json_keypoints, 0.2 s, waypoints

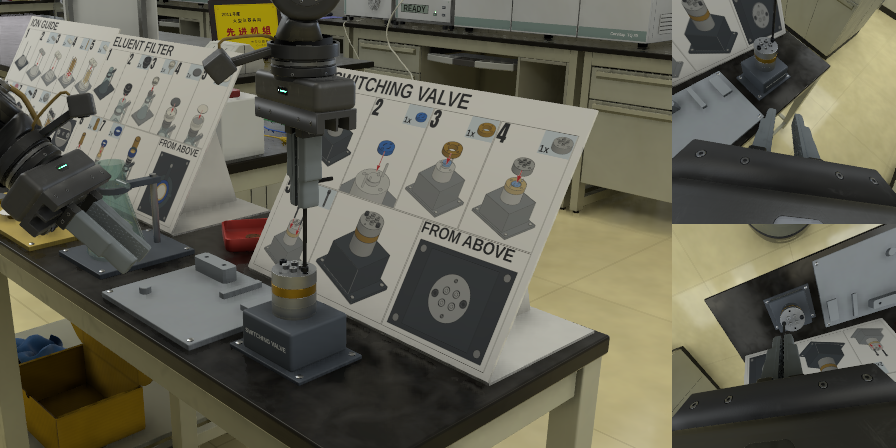R 600 -68 186, 0 0 -100, -6 100 0, 3. L 444 21 124, 54 -54 -65, -70 -71 0, 24. Base. Camera 194 -764 423, 51 80 -32, 84 -54 0
{"right": {"points": [600.4, -68.0, 305.5, 600.9, -79.8, 185.6, 599.5, -56.6, 185.5]}, "left": {"points": [379.0, 85.6, 201.2, 428.7, 5.6, 123.7, 459.6, 36.6, 123.8]}, "base": [0.0, 0.0, 0.000]}

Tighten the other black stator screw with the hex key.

{"right": {"points": [600.0, -68.0, 311.0, 602.3, -77.9, 191.0, 598.4, -58.3, 191.0]}, "left": {"points": [380.0, 86.1, 202.4, 428.3, 6.0, 124.0, 459.6, 36.7, 124.2]}, "base": [0.1, 0.0, 0.000]}
